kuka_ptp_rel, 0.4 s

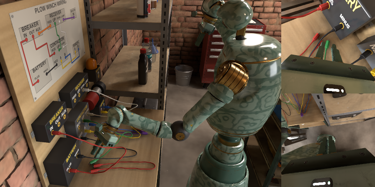R joints 131 36 -67 136 -98 118 -133, 264 -105 418, 32 12 -94, 35 -94 0, 6. L joints 34 14 12 78 7 -97 75, 556 521 47, 29 58 -76, 89 -45 0, 23. Torso joints 355. Base. Camera 64 1118 794, 35 -79 -50, -92 -40 0

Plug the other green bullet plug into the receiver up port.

R: PTP_REL {A1 0.00, A2 -0.10, A3 -0.06, A4 -0.08, A5 -0.05, A6 -0.01, A7 0.01}
R: GRIP(8.1)
L: PTP_REL {A1 0.18, A2 1.20, A3 -0.24, A4 -1.88, A5 0.93, A6 2.33, A7 -1.12}
L: GRIP(19.3)
